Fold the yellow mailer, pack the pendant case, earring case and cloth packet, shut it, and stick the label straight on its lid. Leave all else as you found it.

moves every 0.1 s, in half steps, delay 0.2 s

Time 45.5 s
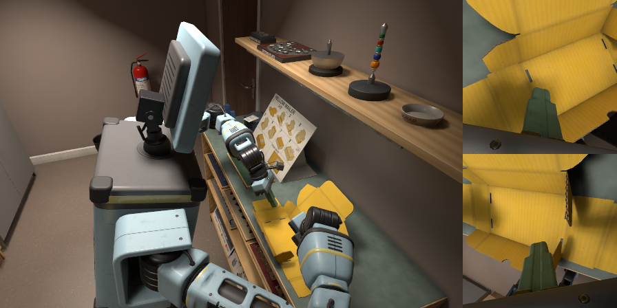C533 R543690406488589544548544424000e530637307 L533692452542587473459491409000e473634535

R488562545500514508500 L527520568504542504500
R489572541503506503500 L522522560504536504500
R492564530504502501500 L513514540501526501500
R495548515 L505506517
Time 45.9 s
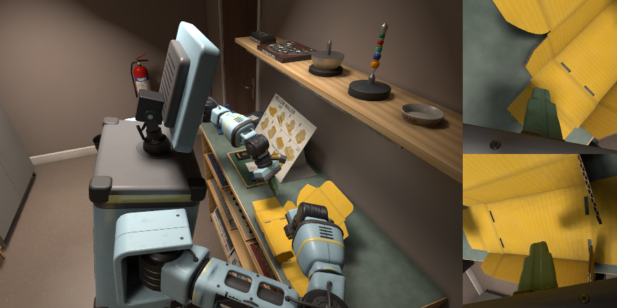C533 R540701419487589544523546414000e534644320 L539695471532589467428500430000e465630540

R499536504
R500530500
R500522500
hold
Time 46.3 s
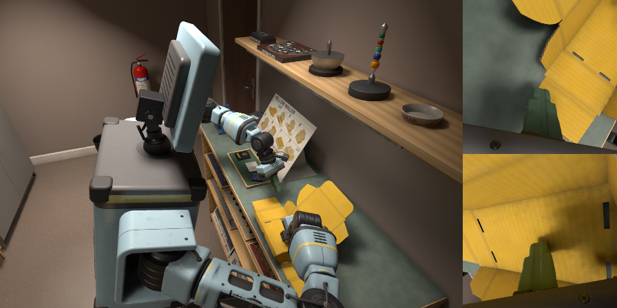C533 R539710422487588545523547415000e533649322 L540696475529589464423500436000e464631541

hold
hold
hold
hold
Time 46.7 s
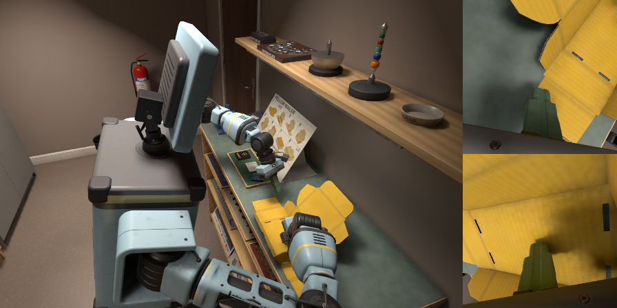C533 R539711422487588546523548415000e533649322 L540696474529589464423500436000e464631541

hold
L504500501
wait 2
L507502502501502501500
R500520497 L528514501501506501500
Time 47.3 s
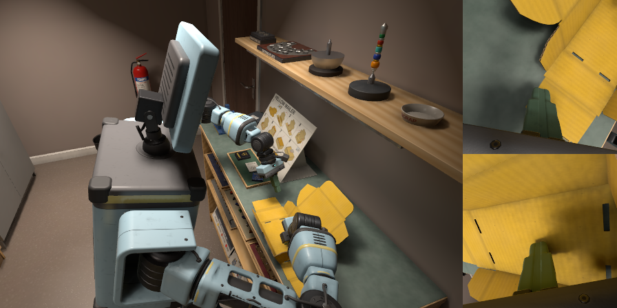C533 R539711422487588546523548415000e533649322 L540696474529589465423500436000e464631540

L552526500503510503500
L562534498504514501500
L561530497504512501500
L544524494501508501500e537510470
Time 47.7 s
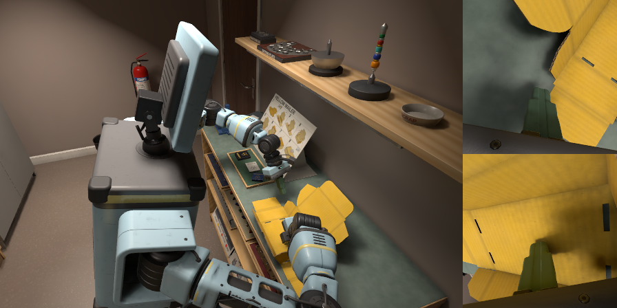C533 R539711422487588546523548415000e533649321 L547699474526590464419500441000e469633537

L529516486500506500500
L517512475499502499500
L511510465497500497500
L502508465497500497500
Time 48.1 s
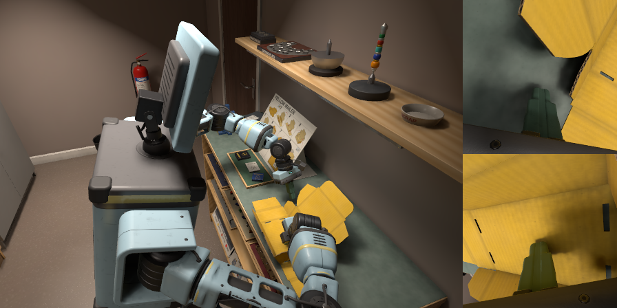C533 R539711422487588546523548415000e533649321 L556704471523590463416499446000e479637529

L493506470497500497500
L481502477497500497500
L469500482496500499500
L459500487490500496500e471498525
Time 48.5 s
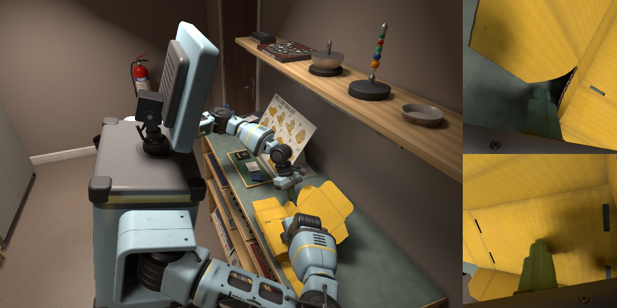C533 R539711422487588546523548415000e533649321 L555706464525589462416500446000e480638528

L454504486486500491500
L457506481482500490500
L459510475480498488500
L469512468480494488500
